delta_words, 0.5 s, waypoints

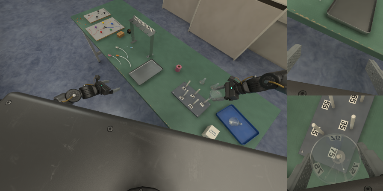R 482 642 321, -48 86 16, 32 0 95, 73. L -235 697 428, 53 59 61, 78 -7 -62, 110. Base. Camera 800, 0 90 44, 100 0 0

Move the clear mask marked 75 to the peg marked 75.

R down 63 away 1 tipaway 0 close 10 L right 0 B500500500
